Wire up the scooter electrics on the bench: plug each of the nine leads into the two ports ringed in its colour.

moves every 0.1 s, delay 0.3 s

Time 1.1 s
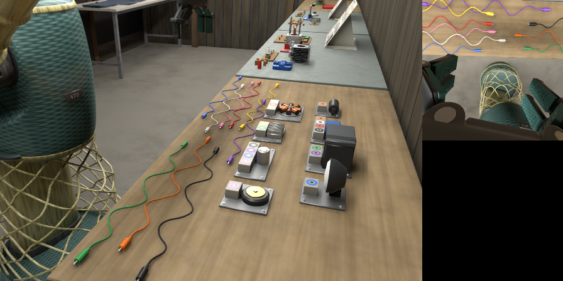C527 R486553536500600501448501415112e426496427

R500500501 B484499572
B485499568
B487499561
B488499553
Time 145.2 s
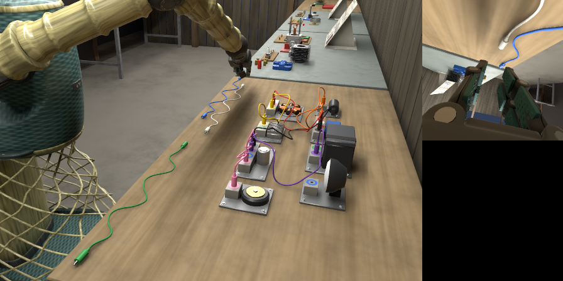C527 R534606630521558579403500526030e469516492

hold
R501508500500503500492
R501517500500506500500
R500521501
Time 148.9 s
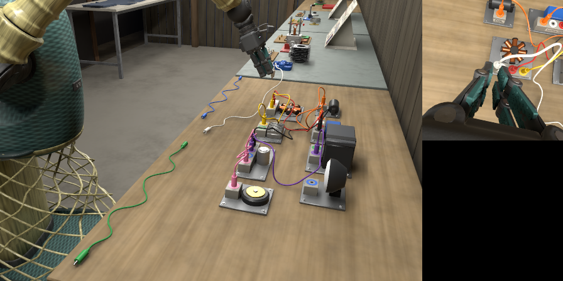C527 R550593577547587485462505408012e441480522

hold
R500501499
hold
hold
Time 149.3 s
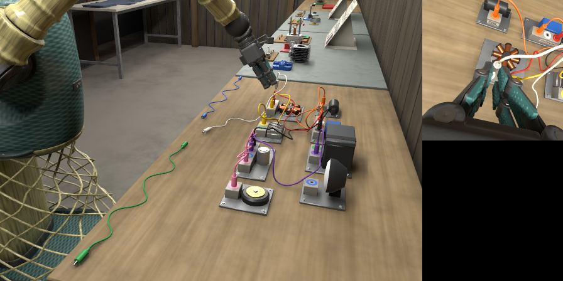C527 R552601571553583481468498405012e445483520

R499507500
R498514500e506507500
R499518501499500499500e511511495
R500519501e510511497
R500515500e506508502
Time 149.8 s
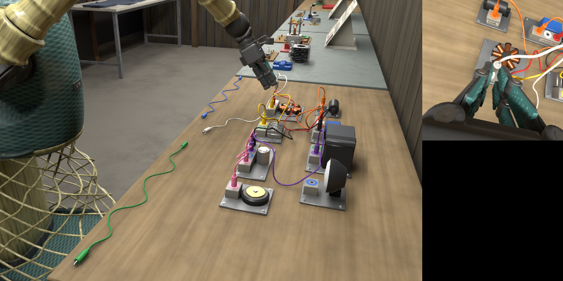C527 R551602571552583481468498405012e446484521

R499511500e503506503
R499509500e504505499
R500509500e507507495
R500507501e507507492
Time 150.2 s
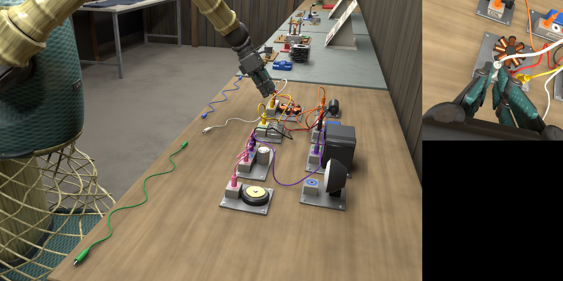C527 R551609571553582480468498405012e449487520

R500506501e507507492
R499507501e505505495
R499507500
R500508500
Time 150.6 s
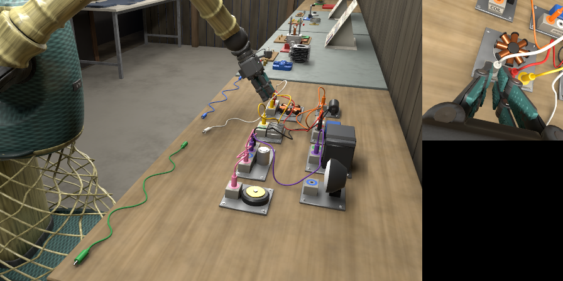C527 R551612571553582480468498405012e451490519

R500509500
R500510500
R500511500
hold
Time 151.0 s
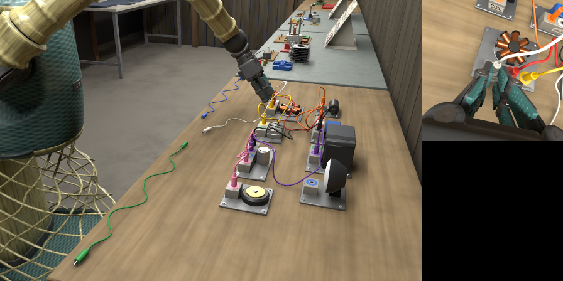C527 R551614571554582480468498405012e452491518

hold
R500507500
R500502500
R500499500
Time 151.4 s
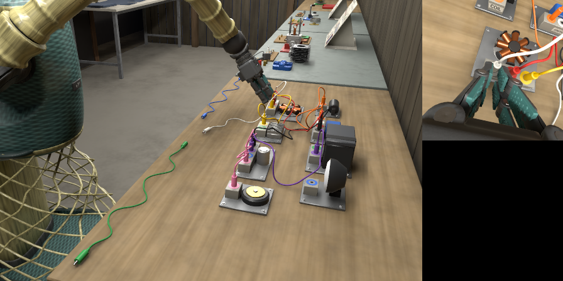C527 R551614571555581480468498405012e452491520

R500498500
R500497500
hold
hold
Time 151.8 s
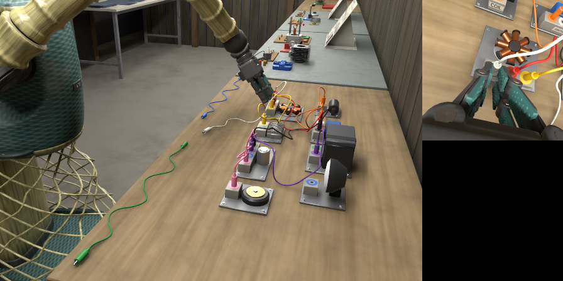C527 R551614571553582480468498405012e452491518

R500500500
hold
R500500500500500500500
hold
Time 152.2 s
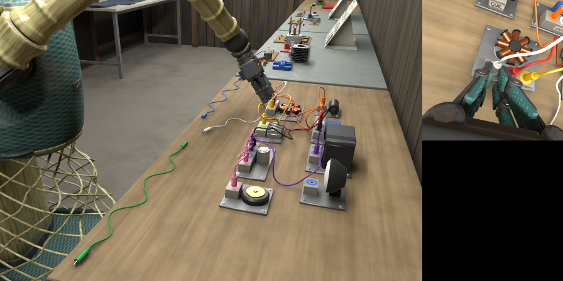C527 R551614571553583480468498405012e452491518

R500500500500500500510
hold
hold
hold
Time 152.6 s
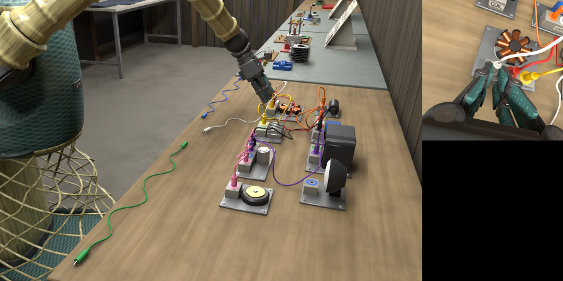C527 R551614571553583481468498405012e452491518

R497496501
R492487503500500499500
R485475505500499501500
R477465507499497505500e487480483
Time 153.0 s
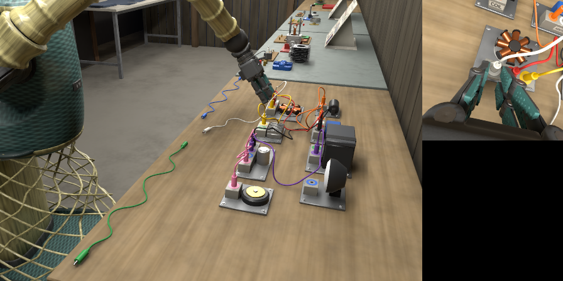C527 R551614571553583480468498405022e452491518

R472460504497494511508e491482469
R466460494495490519500e497489454
R464465484494487525500e503497446
R466478474493485528500e509507448
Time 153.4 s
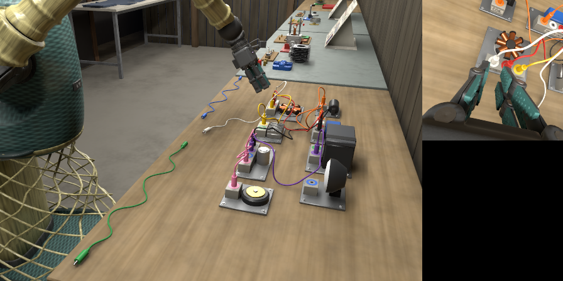C527 R542600574548586481473494404026e447483511

R470489468493484529500e513514455
R474498465493484529500e515520465
R476502464492484530500e516523473
R477503464492484530500e516523481
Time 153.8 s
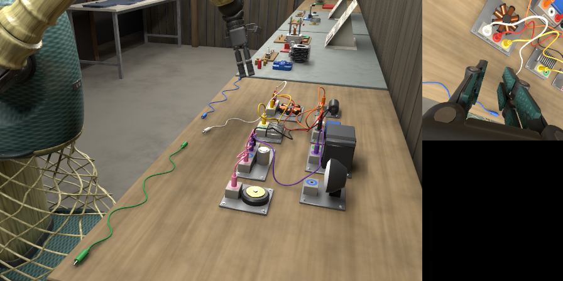C527 R527589564517596479500479402030e449483490

R478504465492485529500e515522487
R477505466492485529500e514522491
R476508464492484529500e514523493
R476512463492484529500e511518499
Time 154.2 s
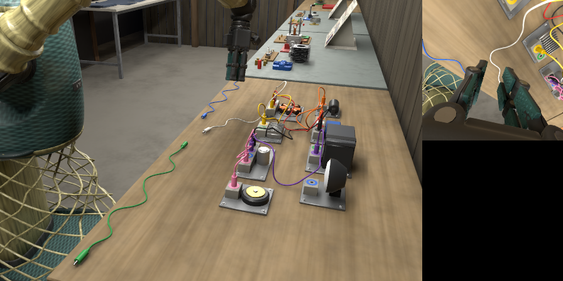C527 R518590550487594470529475408030e454490482

R474518463492484529500e506507514
R474523465493485527500e501497527
R475525467493488524500e500494533
R480524471495491518500e499495531
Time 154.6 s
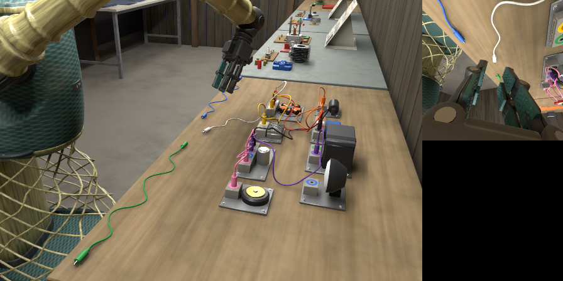C527 R508594534459578454559484421030e459498478

R485521479497494511500e501500517
R490515486498497505500
R495508492
hold
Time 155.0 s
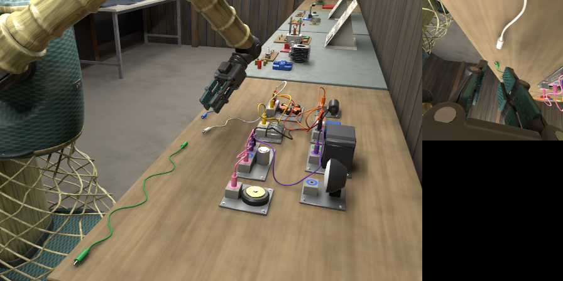C527 R498604521447559440574499433030e459496490

R499500500
hold
hold
R500509501500500500493
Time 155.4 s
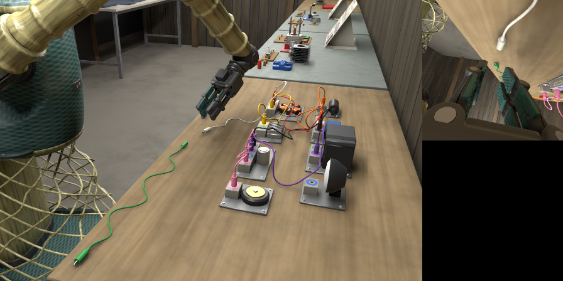C527 R496607518446557438575500434030e459497491

R500518502500501500500
R500521502
R500519501
R499516500
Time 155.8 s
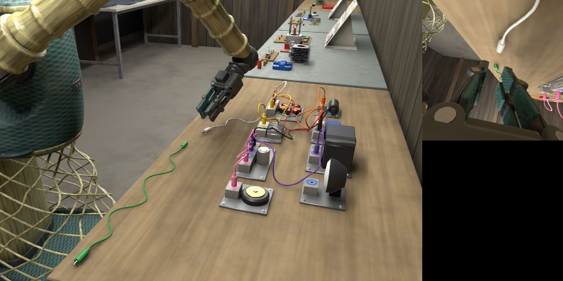C527 R496610519446557439575500434023e460498491

R500511500
R500506500
R500503500e502504496
Re501503496
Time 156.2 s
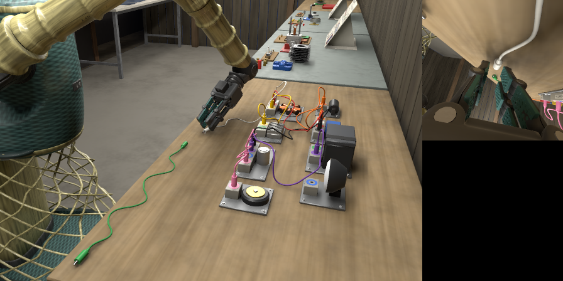C527 R496618519445557439575500433023e463503493

hold
hold
R500500500500500500477
hold
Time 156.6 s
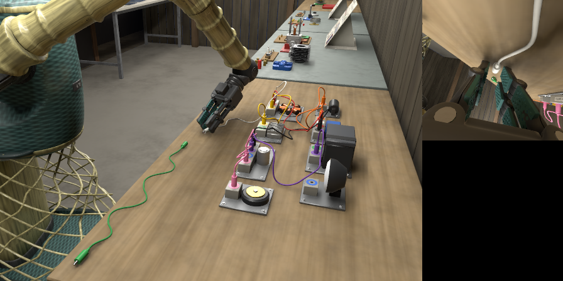C527 R496619519445557439574500433023e463505492

hold
hold
hold
hold
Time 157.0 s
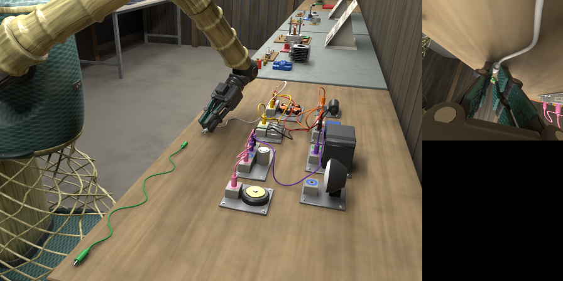C527 R496619519445557439574500433012e463505492

R500488503500501499500
R501474506501502497500
R503459508502504493500
R505450510503507488500e476463490
R513445515505510483500e473462489
R523447519506512480500e474466493
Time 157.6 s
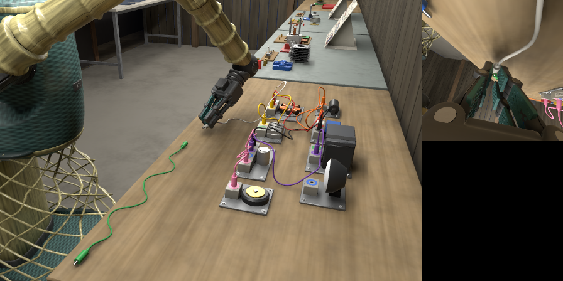C527 R497614520446559440574499432012e461501492

R536457524506514477500e480476500
R547470526507516475500
R555483525508517472500
R559491522508517470500e495493508
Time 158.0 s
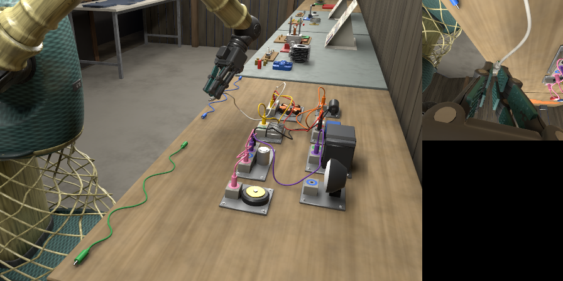C527 R502591526454575452562487422012e450485489

R560495514508517469500e496495504
R562498503508517468500e495495501
R563500491508517468500e495495498
R562501483508517469500
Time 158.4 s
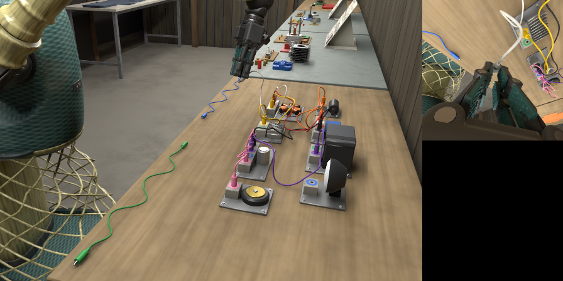C527 R525581537478593469533477408012e446480492

R562506478508516470500
R560513476507515472500
R553524479506513476500e510511513
R544532483505511480500
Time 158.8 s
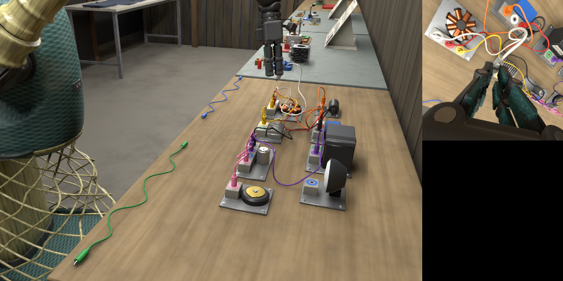C527 R552580535516597482497482402012e445479493

R531537487504508485500
R519535492502505489500
R510526495
R505517497500501498500
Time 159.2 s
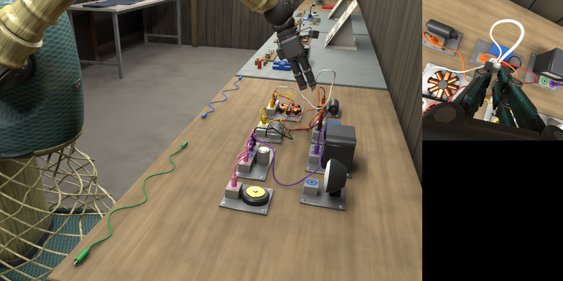C527 R576589526545588484473497404012e449483498

R502509497
R500504499
hold
hold
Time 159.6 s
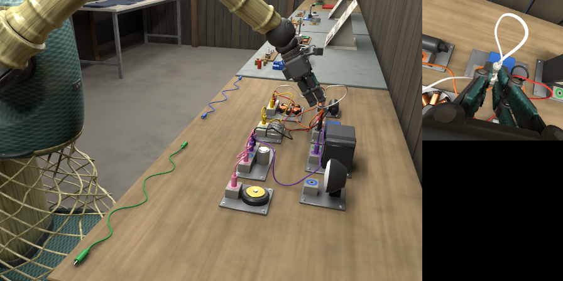C527 R582600524553583484468502405012e453489505

hold
hold
R499507499500500499500
R498514498
R498519499500500499500
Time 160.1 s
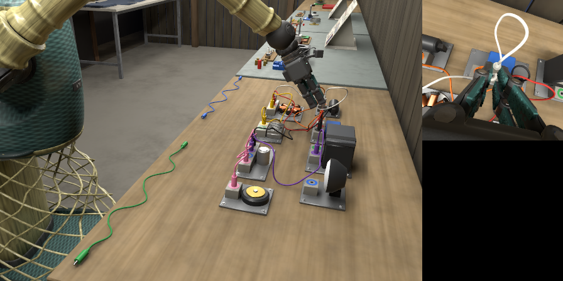C527 R582601524553583484468502405012e453489505

R499518499499500499500
R499515500
R500512500e504506501
R500510500
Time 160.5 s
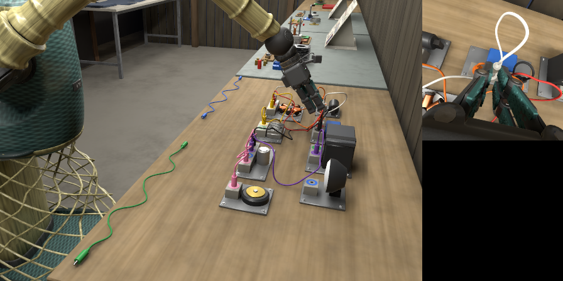C527 R581607523554582484468503405012e454491509

R500509500
R500508501
R500507501
R499508501
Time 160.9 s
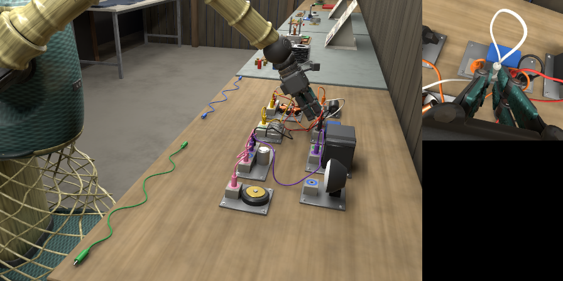C527 R581611523555582483468502405012e455493510

R499510500
R500512499
R501513499
R500515500
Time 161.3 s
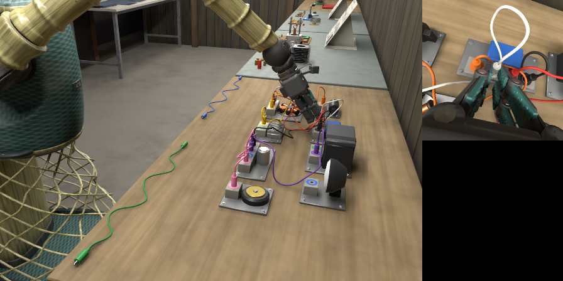C527 R581613523556581483468502405012e455494512

R500517500
hold
hold
R500510500
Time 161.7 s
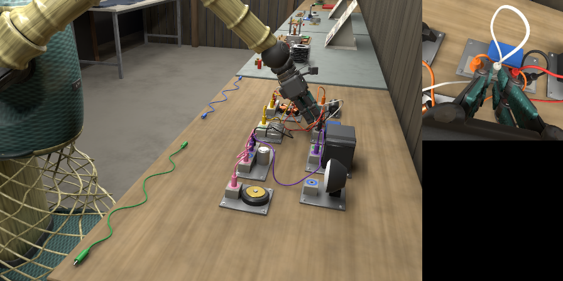C527 R581614523557581483468502405012e455494513

R500505500
R501502500
R500500500
hold
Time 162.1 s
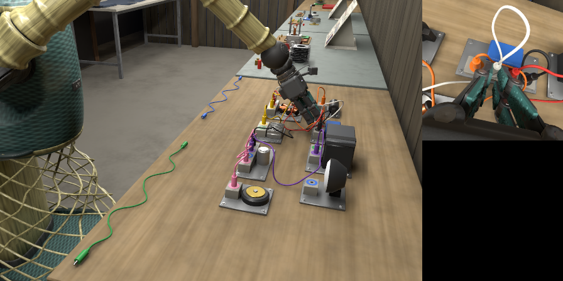C527 R581614523556581483468502405012e455494513

R500500500
hold
hold
R500500500501500500510
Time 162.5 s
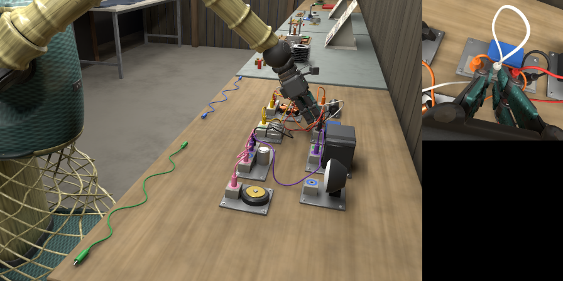C527 R581614523555582483468502405012e455494511

hold
R500500500500500500500
hold
R501499501500500502500
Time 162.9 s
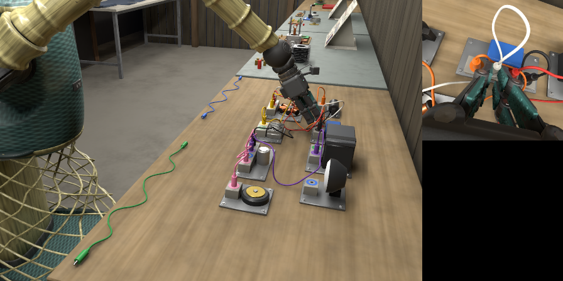C527 R581614523555582484468502405016e456494511

R501498501501500504500
R501496500503500508500
R501494499504500511500
R501493499504500513500
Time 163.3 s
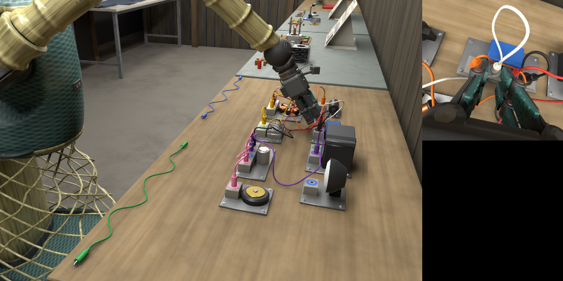C527 R581613523552584484468502405022e456494507

R502494500504500515500
R502493500505499516500
R503493499505499515500e514527477
R503494499505500515500
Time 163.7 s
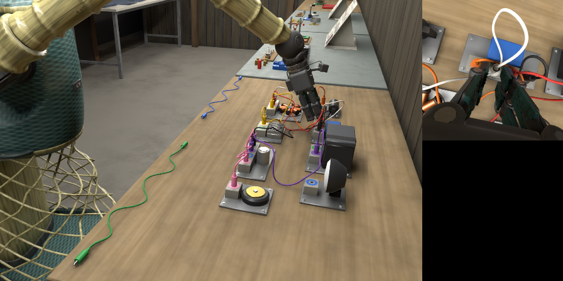C527 R581611523538592488468501405022e460498496

R502494499504500514500
R502494500504500513500
R502494500504500510500
R502496500503500507500
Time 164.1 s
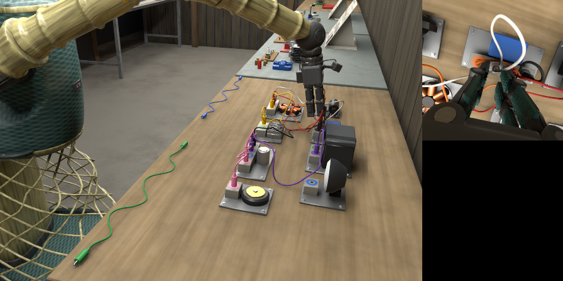C527 R582608523513599496468500405022e467512486

R502497500501500505500
hold
R501499500
hold
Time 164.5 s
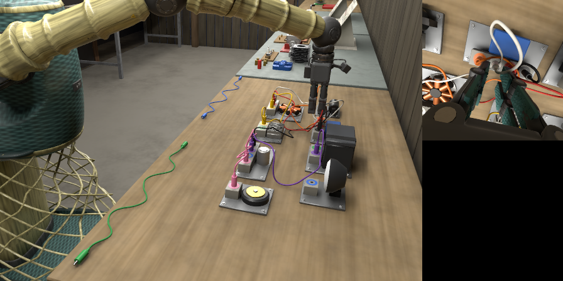C527 R583606522501600500468500405022e470519487

R500499500500500500486
hold
hold
hold
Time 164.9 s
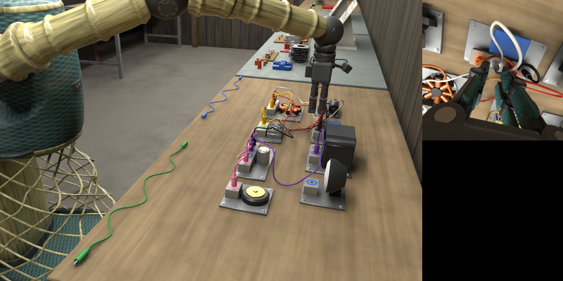C527 R583606522500600500469500405022e471521488

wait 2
R500505500
R500510500
R500513500
R500514500
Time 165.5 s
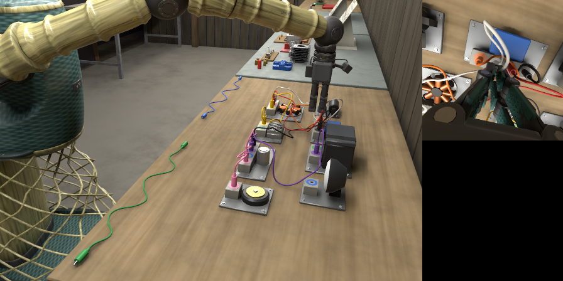C527 R583606523500600500469500405006e471521488

R500515500
hold
hold
R499516500
